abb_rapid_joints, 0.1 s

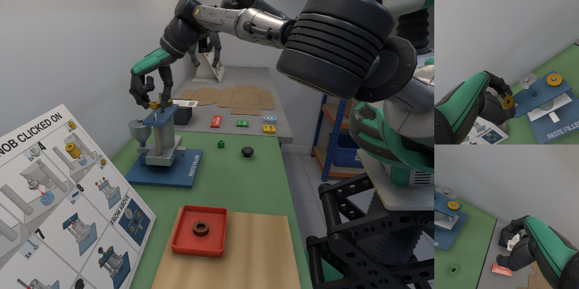R joints 123 45 -84 98 -104 88 -125, 582 -154 271, 1 0 -100, 100 -6 1, 42, tips 15 18 124, 24 76 126, 6 75 125, -10 40 66, -21 39 60. L joints 130 33 -105 87 80 -73 62, 639 120 220, 2 0 -100, -99 -12 -2, 24, tips 15 -24 124, 24 -63 126, 6 -64 126, -10 -42 58, -21 -41 53. Torso joints 180. Base. Camera 358 685 422, 19 -87 -46, -98 -22 2
T_ROB_R: MoveAbsJ [122.7,44.6,-83.9,97.5,-103.6,87.6,-124.8], vmax, fine, tool0;
T_ROB_R: g_MoveTo 42.4;
T_ROB_R: Set_thumb [14.6,17.9,124.4];
T_ROB_R: Set_index [24.0,75.6,125.5];
T_ROB_R: Set_middle [6.2,75.1,124.8];
T_ROB_R: Set_ring [-10.3,40.2,65.7];
T_ROB_R: Set_little [-21.1,38.8,60.0];
T_ROB_L: MoveAbsJ [130.2,33.3,-105.2,86.5,80.5,-72.8,61.7], vmax, fine, tool0;
T_ROB_L: g_MoveTo 24.4;
T_ROB_L: Set_thumb [15.1,-24.0,124.3];
T_ROB_L: Set_index [24.0,-63.3,125.6];
T_ROB_L: Set_middle [5.8,-63.5,125.7];
T_ROB_L: Set_ring [-10.2,-42.0,58.0];
T_ROB_L: Set_little [-21.4,-40.6,52.6];
Set_torso [179.6];
Set_base [0.0,0.0,0.0];

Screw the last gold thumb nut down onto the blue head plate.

T_ROB_R: Set_thumb [14.7,17.9,124.4];
T_ROB_R: Set_index [23.9,75.6,125.5];
T_ROB_R: Set_middle [6.1,75.2,124.8];
T_ROB_R: Set_ring [-10.5,40.5,65.7];
T_ROB_R: Set_little [-20.7,38.7,60.0];
T_ROB_L: MoveAbsJ [129.9,33.3,-105.3,86.7,80.2,-72.5,61.9], vmax, fine, tool0;
T_ROB_L: g_MoveTo 9.5;
T_ROB_L: Set_thumb [15.2,-27.4,124.4];
T_ROB_L: Set_index [23.6,-62.4,125.1];
T_ROB_L: Set_middle [5.8,-60.5,124.6];
T_ROB_L: Set_ring [-10.2,-41.0,61.0];
T_ROB_L: Set_little [-21.4,-39.6,55.6];
Set_base [0.1,0.1,0.0];
